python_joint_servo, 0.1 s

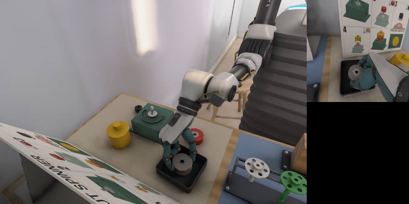R joints 22 -4 77 -1 -54 34, 605 -173 34, 18 38 -91, 90 -43 0, 33, tips 15 13 124, 15 77 125, 7 45 63, -11 43 56, -22 42 51. Torso joints 398. Base. Camera 861 -9 486, -57 -55 -61, -65 76 -8
arm.servo_j([0.386, -0.069, 1.342, -0.021, -0.951, 0.593])
arm.gripper.move(0.033)
arm.move_thumb(0.015, 0.013, 0.124)
arm.move_index(0.015, 0.077, 0.125)
arm.move_middle(0.007, 0.045, 0.063)
arm.move_ring(-0.011, 0.043, 0.056)
arm.move_little(-0.022, 0.042, 0.051)
torso.move(0.398)
base.move(0.000, 0.000, 0.000)

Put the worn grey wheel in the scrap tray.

arm.servo_j([0.385, -0.068, 1.317, -0.022, -0.923, 0.594])
arm.gripper.move(0.018)
arm.move_thumb(0.017, 0.035, 0.120)
arm.move_index(0.017, 0.055, 0.120)
arm.move_ring(-0.010, 0.043, 0.056)
